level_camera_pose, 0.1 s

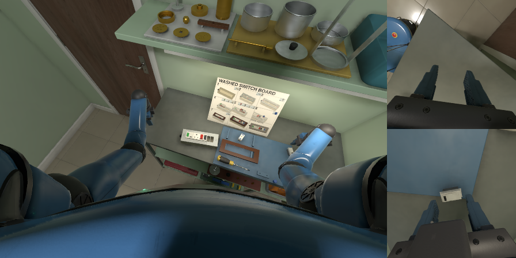R 604 830 308, 0 100 0, 3 0 100, 55. L -276 810 497, 0 100 0, -12 0 99, 50. Base. Camera 1752, 0 88 47, 100 0 0
R651707327500600500503500600055 L431702374500600500488500599050 B500500500

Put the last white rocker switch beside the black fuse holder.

R652710327500600500503500600055
